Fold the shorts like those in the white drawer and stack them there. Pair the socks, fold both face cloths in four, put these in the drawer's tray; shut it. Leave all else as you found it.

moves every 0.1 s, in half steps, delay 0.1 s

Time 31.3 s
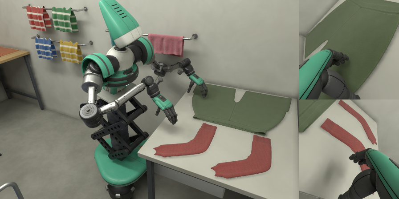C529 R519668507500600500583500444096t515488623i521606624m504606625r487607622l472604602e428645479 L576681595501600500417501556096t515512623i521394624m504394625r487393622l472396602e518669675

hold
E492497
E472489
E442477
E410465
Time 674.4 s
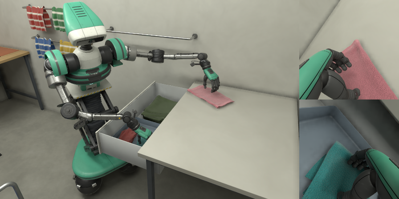C529 R490728524500600500598500480070t515504624i521589625m504589625r487589622l473591609e382670529 L597672594500600500448500585054t515488624i521419625m504419625r487419622l472417610e512633652

Ri500501500
hold
hold
Rm501501500
Ri499501500
hold
R500502500i499501501
Ri500500501m500500501
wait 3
R498500499i500500499
R498500496500502500500t501500500
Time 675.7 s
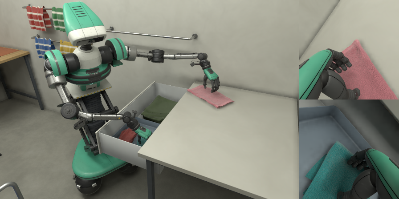C529 R490728524500600500598500480070t515504624i521589626m504589626r487589622l473591609e382670529 L597672594500600500448500585054t515488624i521419625m504419625r487419622l472417610e512633652

R496502492500506500500
R495502489500508500500
R494500488499508502500i501500500
R495500487499508502500m499501499
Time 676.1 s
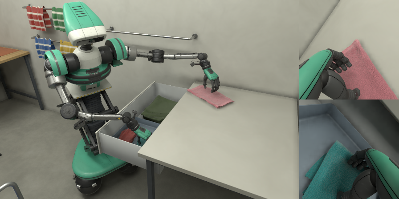C529 R489728522500600500597500475070t516505624i521589625m504589626r487589622l473591609e381670529 L597672594500600500448500585054t515488624i521419625m504419625r487419622l472417610e512633652

R495502487500508500500
R494502488502510501500
R495500489500510500500
R495500489500508500500t499499500
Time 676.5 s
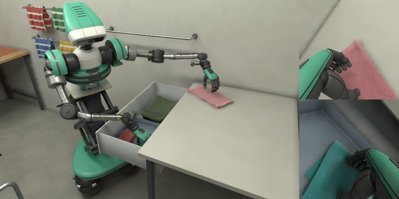C529 R488728520500600500595500470070t516505624i522589625m504590625r487589622l473591609e380670529 L597672594500600500448500585054t515488624i521419625m504419625r487419622l472417610e512633652

R494502488500508500500i499500500
R494502488499508502500t499499501
R494500488499508502500m500500501
R495500489500508500500
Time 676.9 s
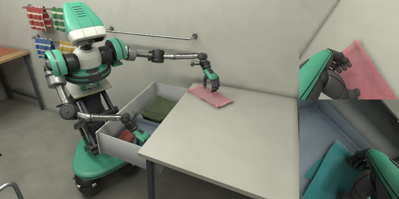C529 R487729517500600500593500464071t515504625i521589625m504590625r487589622l473591609e380671529 L597672594500600500448500585054t515488624i521419625m504419625r487419622l472417610e512633652

R495502489500510500500t500499500i500498501r500499500l500499500
R495502489500510500500t500508500i500494501m500497500r500494500l500495501
R495502489500508500500t501519499i500489500m500495499
R494502491500506500500t502530497i500484499m500492499
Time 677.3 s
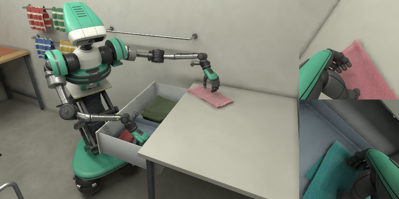C529 R486729515500600500591500458065t515507625i521586626m504588625r487586622l473587609e379671529 L597672594500600500448500585054t515488624i521419625m504419625r487419622l472417610e512633652

R496500495t501522496i500486498m500492499r500495500l500496500
Rt500512497i500488498m500489499r500491500l500491500
Rt500501499i500491499m500490500r500486500l500486500
Rt499497501i500495500r500488500l500489500
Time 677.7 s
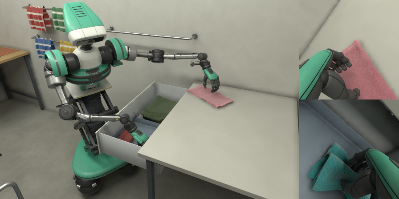C529 R485729514500600500590500456029t516530622i521572624m504576624r487578622l473579610e379672529 L597672594500600500448500585054t515488624i521419625m504419625r487419622l472417610e512633652

Rt499496501r500491500l500492500
Rm500498500l500495500
Rt499498500i500498500r500497500
Rt500498501
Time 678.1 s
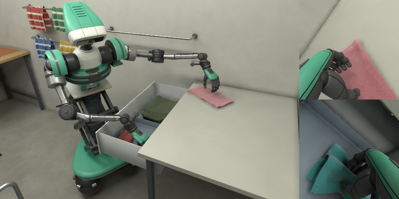C529 R486728514500600500590500456030t516525623i521569625m504571624r487567622l473568610e379671529 L597672594500600500448500585054t515488624i521419625m504419625r487419622l472417610e512633652

Ri500499501m500499501r500498500
Rt500497501i500501501m500501501r500501500l500502500
Rt499491501i500509501m500508501r500510501l499511501
R500502500t499484500i500518500m500516500r501517500l499519500
Rt500483500i500519500m500517500r501521499l500520499
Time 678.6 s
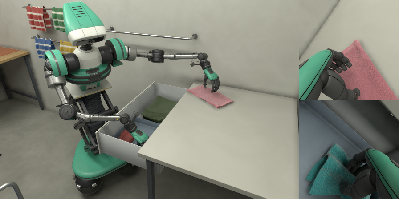C529 R486728514500600500590500456042t515518625i521574626m504576626r487572623l472575611e379671529 L597672594500600500448500585054t515488624i521419625m504419625r487419622l472417610e512633652

Rt500486499i500515499m500514499r500514499l501511498
Rt500491499i500510499m500509499r500508499
Rt500494499l501502500
Rr500501500l500501500
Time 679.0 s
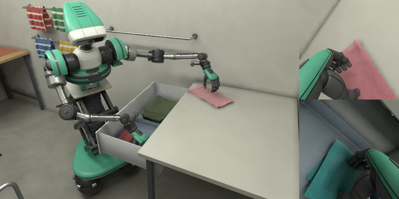C529 R486729514500600500590500456074t515503624i521591625m504592625r488589622l472590609e379671529 L597672594500600500448500585054t515488624i521419625m504419625r487419622l472417610e512633652

Ri501503500r500501500l500501500
Rt500501501m501500501l500501500
Rt500502501i500501500l500502499
Rt500504501m500500501r500499500l499500500
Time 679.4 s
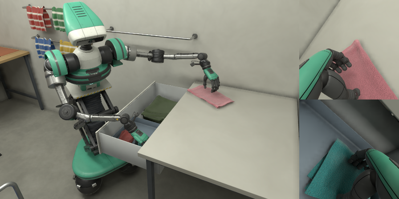C529 R486729514500600500590500456079t515500624i521594625m504594625r488591621l473592608e379672529 L597672594500600500448500585054t515488624i521419625m504419625r487419622l472417610e512633652

Rt501512500i500494500m500497500r500496500l500498501
Rt501523499i500488501m500493500
Rt502531496i499483500m500490499
Rt501519497m500491499r500494500l500495500
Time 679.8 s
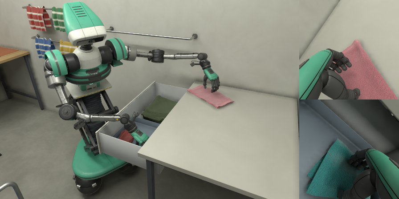C529 R486729514500600500590500456063t515512625i521589625m504591625r488588621l473590609e379671529 L597672594500600500448500585054t515488624i521419625m504419625r487419622l472417610e512633652

Rt500506499i500493500m500495500r500496500l500496500
Rt499489502i500503500m500502501r500501500l500501499
Rt499477502i501511500m500508501r500507500l500507499
Rt499476501i500512499m500509500r500508500l500505499
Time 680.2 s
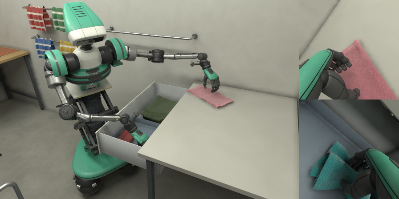C529 R486729514500600500590500456040t516526623i521579626m504583625r488584621l473586609e379671529 L597672594500600500448500585054t515488624i521419625m504419625r487419622l472417610e512633652

Rt500480500i500510500m500508500
Rt500486499i500507500l500502499
Rt500491499m500503500
Rt500497499
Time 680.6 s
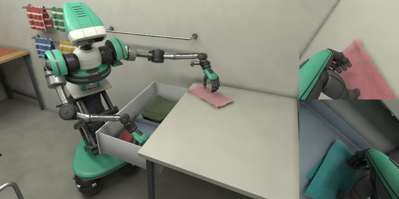C529 R486729514500600500590500456077t515500624i521592626m504593625r488592621l473589609e379671529 L597672594500600500448500585054t515488624i521419625m504419625r487419622l472417610e512633652

Rt500503501r500499500l499502499
Rt500513501i500496500m500497500r500496500l499499500
Rt500521501i500491500m500494500
Rt501524500i500488501m500493500
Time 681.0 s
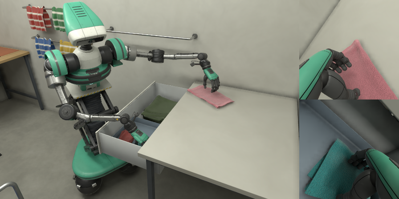C529 R486729514500600500590500456077t515501624i521593626m504593625r488591621l473589609e379672529 L597672594500600500448500585054t515488624i521419625m504419625r487419622l472417610e512633652

Rt501514499i500492500m500496500
Rt500498500i500500501m500501500r500502500l499505498
Rt499483500i500507499m500505500r500504500l499507498
Rt499481500i500508499r500505500
